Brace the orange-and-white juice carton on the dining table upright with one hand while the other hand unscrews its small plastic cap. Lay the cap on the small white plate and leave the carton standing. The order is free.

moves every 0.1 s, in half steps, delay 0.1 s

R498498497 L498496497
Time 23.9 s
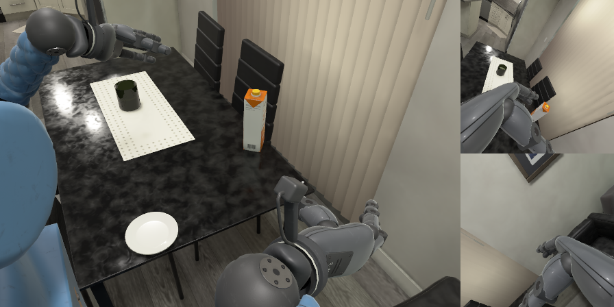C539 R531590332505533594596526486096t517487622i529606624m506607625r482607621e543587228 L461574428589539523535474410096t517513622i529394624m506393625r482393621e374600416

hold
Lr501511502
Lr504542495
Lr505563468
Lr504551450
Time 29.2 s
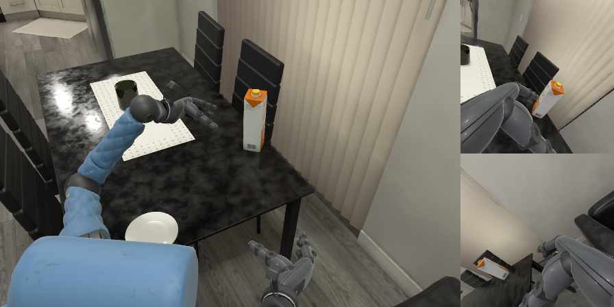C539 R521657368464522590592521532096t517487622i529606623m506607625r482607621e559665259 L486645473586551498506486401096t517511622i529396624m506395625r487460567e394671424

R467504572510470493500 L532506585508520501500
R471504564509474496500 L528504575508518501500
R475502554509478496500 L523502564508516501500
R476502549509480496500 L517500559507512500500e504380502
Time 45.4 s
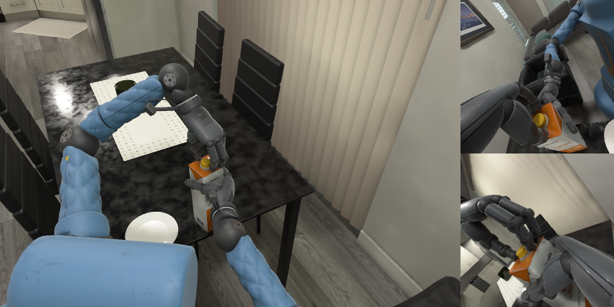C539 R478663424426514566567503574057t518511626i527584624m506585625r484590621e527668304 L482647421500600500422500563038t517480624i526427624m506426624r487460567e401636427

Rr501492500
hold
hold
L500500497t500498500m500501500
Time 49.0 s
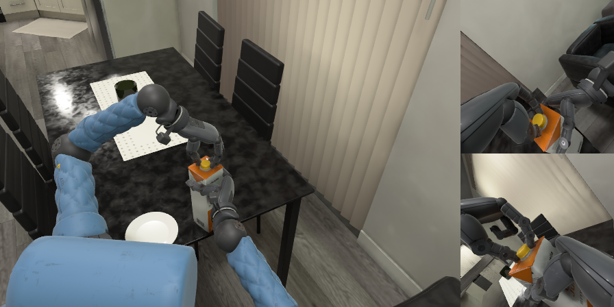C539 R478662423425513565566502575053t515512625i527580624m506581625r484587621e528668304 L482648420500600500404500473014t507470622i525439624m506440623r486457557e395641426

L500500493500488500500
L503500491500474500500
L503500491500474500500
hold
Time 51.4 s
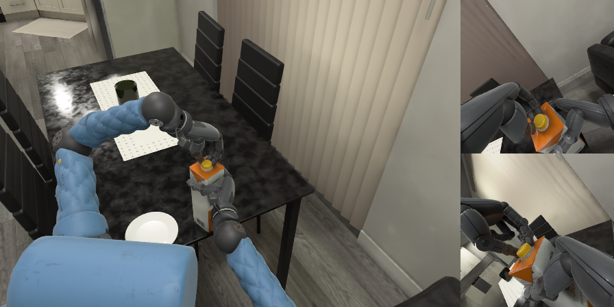C539 R478663423426513566567502574052t516512625i527579624m506581624r484587621e527669304 L482648421500600500421500439006t504461619i525437624m506441622r487458560e397637426

L500496493t509520503i501489501r500501505
L500496497500504500500t511514501i500496500m500496500
L499496498500520500500t506503501m500499500
L500496497500542500500t502498500i500501500
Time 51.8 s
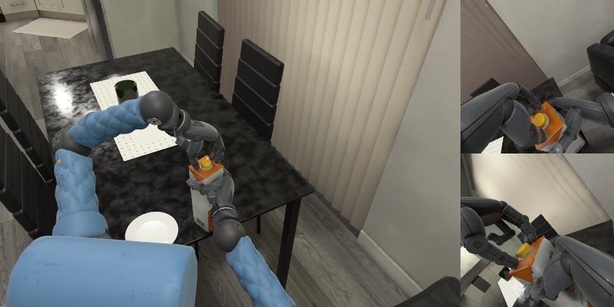C539 R478663424426514566567502574052t516512625i527580624m506581624r484587621e527669304 L482647421499600499419499442041t517484623i526426625m506427624r487460567e396637426

L499498498500564500500i500501500
L499498498502578499500t499497500
L499498498502582499500
L499496498500584500500t499499500
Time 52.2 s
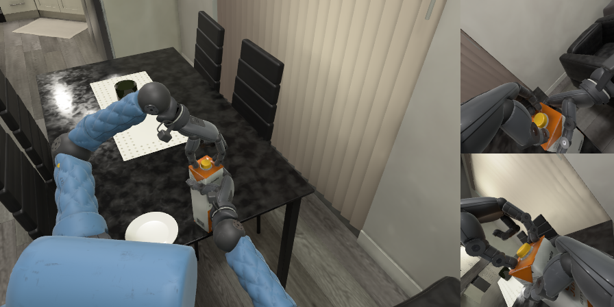C539 R478663424426514566567502574052t516512625i527580624m506581624r484587621e527668304 L482647421500600500401500488037t517480624i526427625m506427624r487460567e395642426

L500496497500584500500
L500498497500582500500
L499498498502570499500e529478507
L499498498502554499500
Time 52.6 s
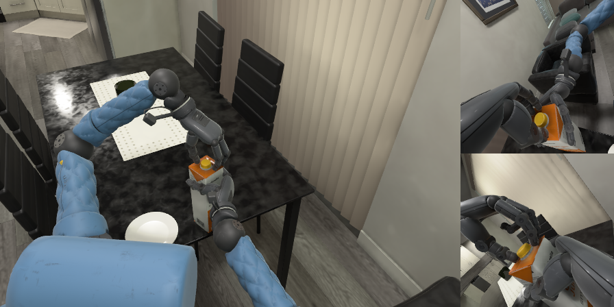C539 R478663424426514566567502574052t516512625i527580624m506581624r484587621e527668304 L482647421499600500412500547036t517479623i526427625m506426624r487460567e399637427

L498498497500530500500
L498496497500510500500
hold
hold
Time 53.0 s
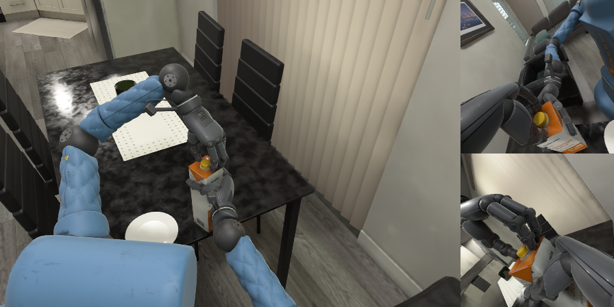C539 R478663424426514566567502574052t516512625i527580624m506581624r484587621e527668304 L482647421500600500423500563036t517479623i526427625m506426624r487460567e401636427

L498500494t500495500i500505500m500505500
L498500490
Li500505500m500505500
L499498496t500496500i500505500m500505500
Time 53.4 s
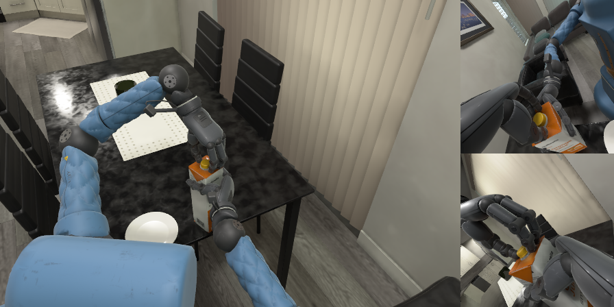C539 R478663424426514566567502575052t516512625i527580624m506581624r484587621e527668304 L482648420500600500422500563028t517476624i526431625m506431624r487460567e400636427

Lt500501500i500505500m500505500
Li500505500m500505500
Li500505500m500505500
L499498498500498500500i500505500m500505500
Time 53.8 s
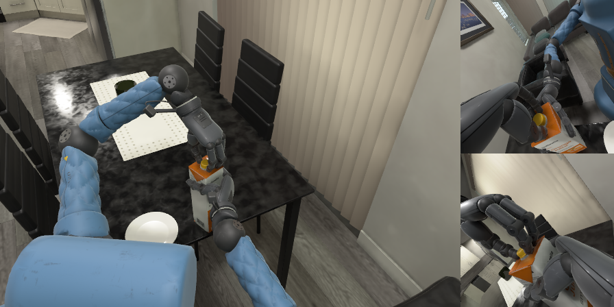C539 R478663424426514566567502575052t516512625i527580624m506581624r484587621e527668304 L482648420500600500422500563024t516476624i525437625m506436625r487460567e400636427

L499498498500486500500i500499500m500505500
L499500498500470500500t501495499i500502499m500502499
L499500498500454500500t501486497i500506498m500504497r500500498
L499500498500446500500t502479495i499510497m500507496r500500497
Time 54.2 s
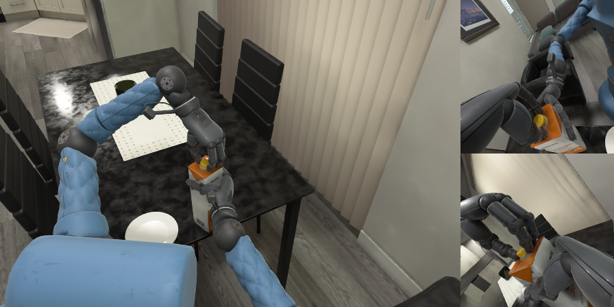C539 R477663424426514566567502575052t516512625i527580624m506581624r484587621e527668304 L482648420500600500414500550022t516477623i525438624m506438625r487460567e398639427

L499498498500452500500t503478494i499510497m500509496
L499498498500462500500i499511496m500510496r500500497
L499498498500478500500t506479495i499510497m500511496r500500497
Lt508479495r500500497
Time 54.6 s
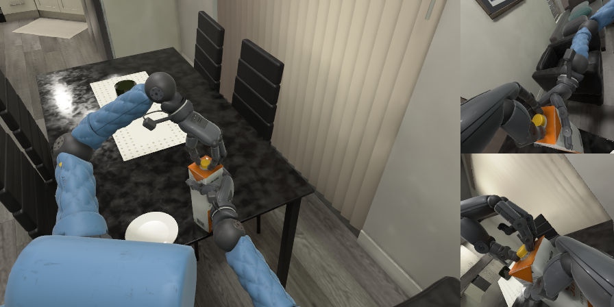C539 R478663424426514565566502575052t516512625i527580624m506581624r484587621e527668304 L482648420500600500402500520018t512474623i525440624m506438624r487460563e395642426

Lt508479494r500500497
hold
L499498498500496500500t509479494r500499497
L499498498500476500500
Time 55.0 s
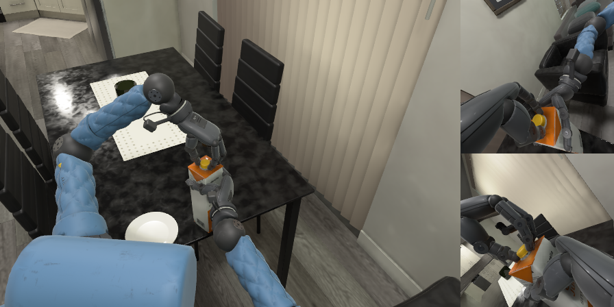C539 R477663424426514565566502575052t516512625i527580624m506581624r484587621e527668304 L482648420500600500402500519018t513474623i525440624m506438624r487460560e395642426

L499498498501454502500
Rt502533496 L499498498501432502500r500499499
L499498498501418502500
L498498501501412502500
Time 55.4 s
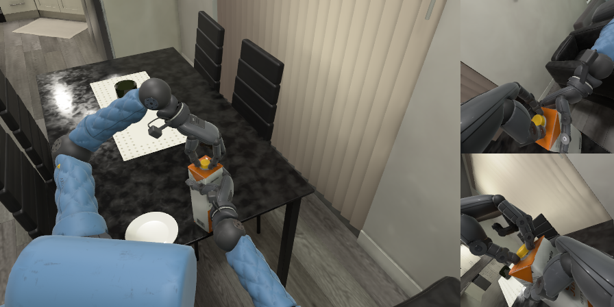C539 R477663424425514565566502575052t516512625i527580624m506581624r484587621e527667304 L482647420500600500402500481018t514474623i524442624m506437625r487458557e395641426

L497498502500408500500
L497498502500408500500i500503499m500512495r500499499e529452499
L497498502501408502500
L496500501500408503500t500487496i500499500m500514494
